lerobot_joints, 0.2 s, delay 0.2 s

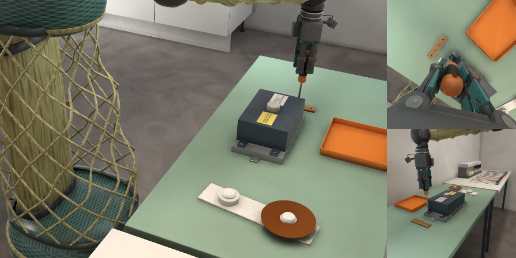R joints 88 13 79 76 -89 -78 -142, 832 95 1010, 0 0 -100, 41 -91 0, 30. Torso joints 814. Camera 1088 -1362 1701, -32 78 -54, 92 40 3
{"j1.pos": 88.0, "j2.pos": 13.4, "j3.pos": 79.0, "j4.pos": 76.0, "j5.pos": -89.0, "j6.pos": -78.2, "j7.pos": -141.7, "grip.pos": 27, "t1.pos": 814.1}

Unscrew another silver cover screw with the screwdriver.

{"j1.pos": 89.3, "j2.pos": 13.6, "j3.pos": 79.0, "j4.pos": 76.7, "j5.pos": -88.1, "j6.pos": -78.7, "j7.pos": -139.6, "grip.pos": 19, "t1.pos": 814.2}
